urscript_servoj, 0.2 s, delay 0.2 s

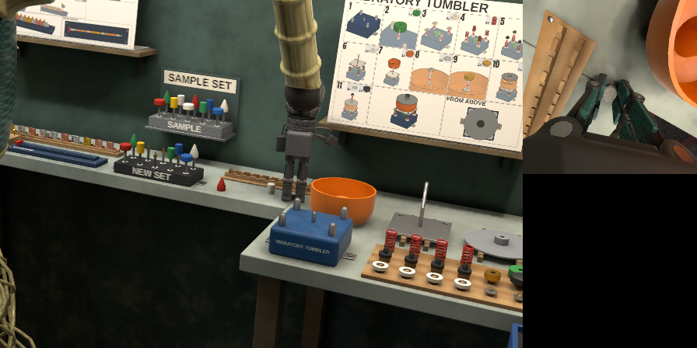R joints 120 16 20 98 131 34 -108, 762 -192 20, 0 0 -100, -53 -85 0, 21. Torso joints 716. Camera -31 -1448 520, 47 83 -30, 88 -47 8
servoj([2.0951, 0.2851, 0.3440, 1.7107, 2.2927, 0.5982, -1.8926])
rq_move(208)
set_torso([0.716])

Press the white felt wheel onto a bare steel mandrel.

servoj([2.1918, 0.2545, 0.3426, 1.8049, 2.3279, 0.5937, -1.8070])
rq_move(254)
set_torso([0.718])
